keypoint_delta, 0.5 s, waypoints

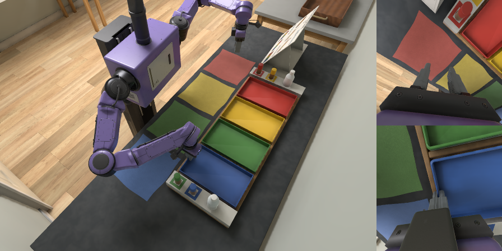R -15 959 471, 1 100 0, 82 0 -57, 3. L 258 809 1077, 0 100 0, -12 0 -99, 44. Base. Camera 1800, -2 83 56, 100 3 0

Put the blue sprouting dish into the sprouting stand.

R501500500476501516520501485 L500500500500500500500500500 B500500500
